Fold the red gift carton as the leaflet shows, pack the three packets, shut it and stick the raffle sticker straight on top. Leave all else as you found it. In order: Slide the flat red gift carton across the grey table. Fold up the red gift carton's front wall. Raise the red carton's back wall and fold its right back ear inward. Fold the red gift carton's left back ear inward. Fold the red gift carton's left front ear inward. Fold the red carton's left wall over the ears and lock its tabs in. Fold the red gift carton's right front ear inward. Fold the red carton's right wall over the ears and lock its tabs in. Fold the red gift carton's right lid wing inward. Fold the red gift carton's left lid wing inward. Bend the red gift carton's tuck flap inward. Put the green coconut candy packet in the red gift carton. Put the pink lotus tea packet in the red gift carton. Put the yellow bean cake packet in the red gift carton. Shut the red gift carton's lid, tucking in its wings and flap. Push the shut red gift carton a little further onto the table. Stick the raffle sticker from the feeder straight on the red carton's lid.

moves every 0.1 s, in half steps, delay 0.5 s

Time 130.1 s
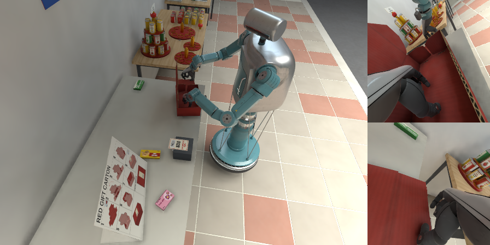C549 R516786620514598489420518557026t514519606i516576608m506543574e592737649 L514780538499600500548501412031t515483624i515418625m506456573e574735465

R498442486t500503499i501495499m500500499
R499432477t498506499i501492499m500500497e477486503
R499428466498496501500t499505499i501492498
R500430454493492503500i501494499m500500497
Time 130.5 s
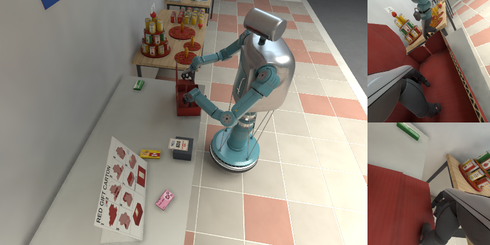C549 R517785618515598490420518557029t517518607i515580609m506543574e591738648 L514780538499600500548501412031t515484624i515419625m506456573e574735465

R504434446490490506500t500500499m500500497
R507444443488486507500t499495500i500499500m500500503
R505454444488484507500
R505470450487486505500t500496501
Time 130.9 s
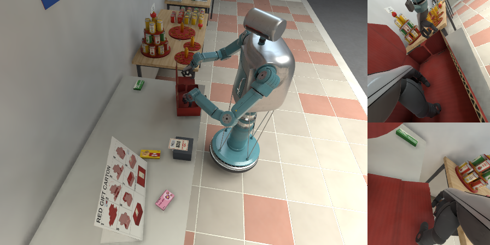C549 R517772615514598489420517558024t516522606i516578608m506543572e587736649 L514780538499600500548501412031t515484624i515419625m506456573e574735465

R503480466489486505500
R499486518491480504500
R497490571493472503500
R501508586492468506500i500498500
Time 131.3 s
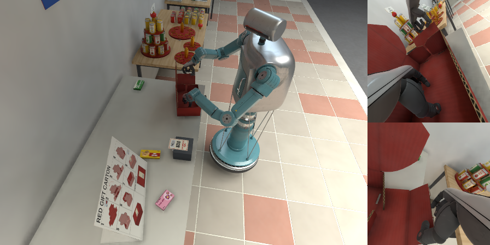C549 R517761605510598483415517550025t516520606i516577608m506543572e584736646 L514780538499600500548501412031t515484624i516419625m506456573e574735465

R507526575490466508500i500499500
R511538563489464509500
R514542559488464512500i500501500
R512540554489468511500
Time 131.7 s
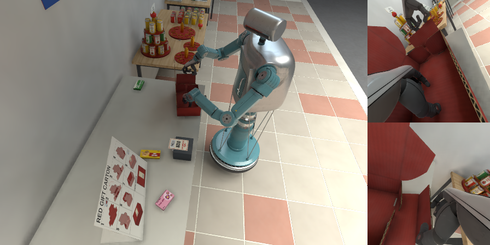C549 R518756603509597478409517538027t516518606i516577608m506543574e588734652 L514780538499600500548501412031t516483624i516418625m506456573e573735465

R508532544490474508500
R502518525493486505500
Re506488508
hold
